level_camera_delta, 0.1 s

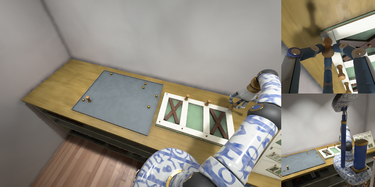R 637 661 446, -1 100 1, -94 -1 -35, 22, tips 0 -19 146, 16 9 146, -17 9 146. Base. Camera 773, 0 78 63, 100 0 0

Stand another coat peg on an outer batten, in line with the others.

R500506500500500500485t500509496i489492494m511493495 B500500500
